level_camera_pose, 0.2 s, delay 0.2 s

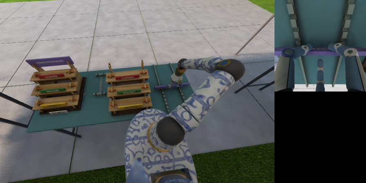R 321 761 547, 0 100 0, -92 0 38, 50, tips 0 -33 147, 29 16 147, -29 17 147. Base. Head -7 60. Camera 848, 0 85 53, 100 1 0
R580690387500600500408500538050t500500500i500500500m500500500 B500500500 E500500

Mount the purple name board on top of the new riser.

R580692391500600500408500539050m499500500
